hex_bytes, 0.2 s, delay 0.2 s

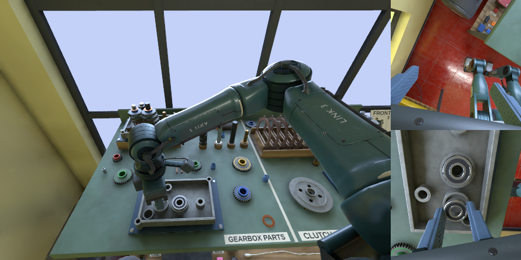R -101 431 247, 0 100 0, 30 0 -95, 33. L -445 220 60, 0 100 -1, 94 0 34, 110. Base. Head -20 38. Camera 490, 0 61 79, 100 0 0

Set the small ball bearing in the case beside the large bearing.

80180284D800800800FFC800800800800800800000800800800800800
